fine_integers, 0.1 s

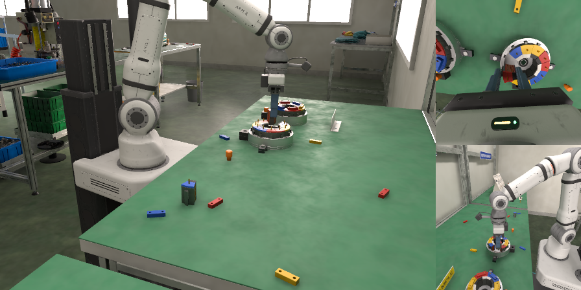R 397 238 86, 0 -1 -100, 42 -91 0, 33. Base. Camera 848 -796 389, -50 79 -35, 84 54 1
39679,23846,8583,30609,6826,-79,3338,0,0,0

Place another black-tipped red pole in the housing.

39703,23847,7764,30620,6831,-57,133,18,1,3
